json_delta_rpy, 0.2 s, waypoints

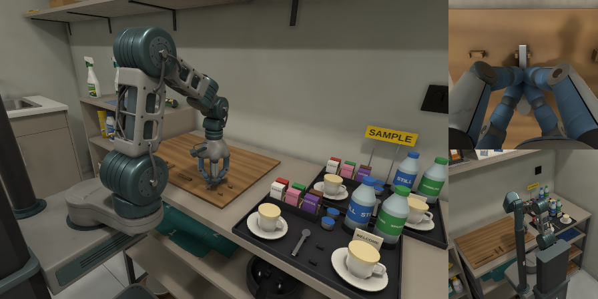R 397 -147 900, 0 0 -100, 72 70 0, 5, tips 0 -12 158, 11 0 159, 0 12 158, -11 0 159. Base. Camera -165 -596 1319, 75 54 -39, 59 -80 3

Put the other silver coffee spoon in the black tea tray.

{"arm": {"position": {"x": 0.2, "y": -1.4, "z": 12.9}, "grip": 0.00, "thumb": {"thumb_x": 0.0, "thumb_y": 7.1, "thumb_z": -3.7}, "index": {"index_x": -13.0, "index_y": 0.0, "index_z": -6.6}, "middle": {"middle_x": 0.0, "middle_y": -11.2, "middle_z": -6.2}, "ring": {"ring_x": 13.6, "ring_y": 0.0, "ring_z": -6.9}}}
